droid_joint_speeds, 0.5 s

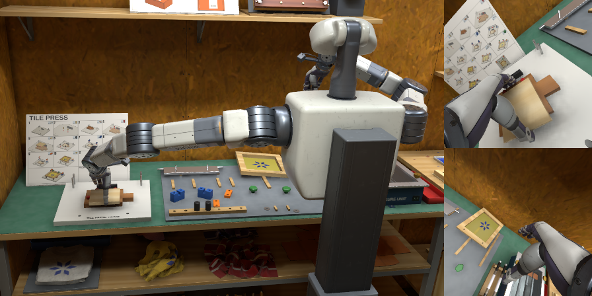R joints 91 33 -67 97 -119 94 -123, 611 -125 406, 0 0 -100, 100 0 0, 96, tips 15 -12 123, 21 106 124, 4 106 125, -13 107 122, -28 104 102. L joints 55 72 -87 45 144 -34 -57, 516 683 52, 3 -5 -100, -100 -2 -3, 96, tips 15 20 119, 21 -112 120, 4 -113 122, -12 -113 118, -28 -108 100. Torso joints 822. Base. Camera -1133 538 869, 92 -16 -36, -16 -99 4

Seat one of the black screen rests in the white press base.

[0.00, 0.00, 0.00, 0.00, 0.00, 0.00, 0.00, 0.00, 0.000, 0.000, 0.000, 0.000, 0.000, 0.000, 0.000, 0.000, 0.000, 0.000, 0.000, 0.000, 0.000, 0.000, 0.000, 0.03, 0.05, -0.01, 0.07, -0.04, 0.00, 0.05, 0.00, 0.000, 0.000, 0.000, 0.000, 0.000, 0.000, 0.000, 0.000, 0.000, 0.000, 0.000, 0.000, 0.000, 0.000, 0.000, 0.000, 0.000, 0.000, 0.000]
